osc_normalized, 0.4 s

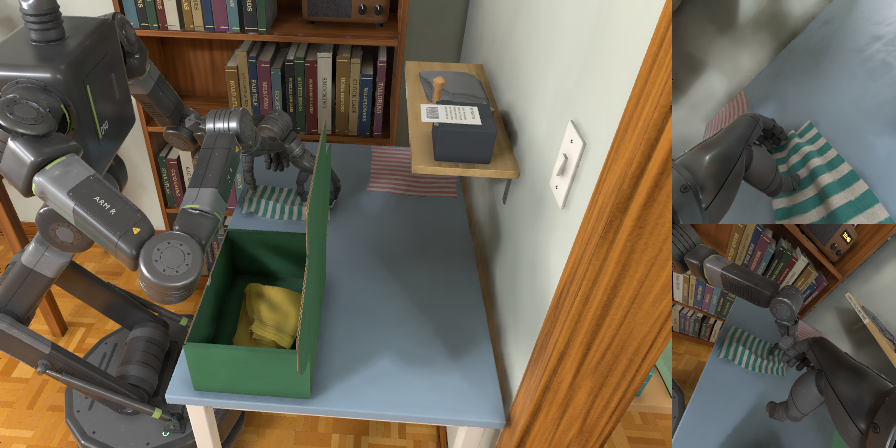R 368 33 953, 3 8 -100, 40 91 9, 65, tips 15 7 124, 21 87 125, 4 87 126, -13 87 121, -27 89 109. L 486 178 785, 2 -1 -100, -99 16 -2, 54, tips 15 -12 124, 21 -81 126, 4 -81 125, -12 -82 121, -27 -84 109. Base. Camera 526 -984 1623, 1 78 -62, 100 0 1

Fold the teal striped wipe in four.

[0.000, 0.000, 0.000, 0.000, 0.000, 0.000, -0.36, 0.000, 0.000, 0.000, 0.000, 0.000, 0.000, 0.000, 0.000, 0.000, 0.000, 0.000, 0.000, 0.000, 0.000, 0.000, 0.001, 0.006, -0.022, 0.000, 0.000, 0.000, -0.12, 0.000, 0.000, 0.000, 0.000, 0.000, 0.000, 0.000, 0.000, 0.000, 0.000, 0.000, 0.000, 0.000, 0.000, 0.000, 0.000, 0.000, 0.000]
